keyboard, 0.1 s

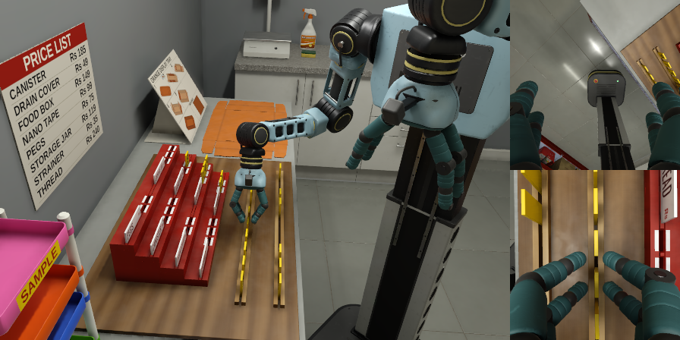R 7 681 891, -2 92 -39, -100 0 5, 16, tips 19 -16 131, 19 16 131, -19 16 131, -19 -16 131. L 210 282 473, 0 100 0, -73 0 68, 112, tips 19 66 131, 19 -66 131, -19 -66 131, -19 66 131. Base. Camera 774, 2 51 86, 100 -4 0

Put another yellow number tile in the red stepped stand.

R> f8 x9 thumb 0 3 0 index 0 -3 0 middle 0 -2 0 ring 0 3 0
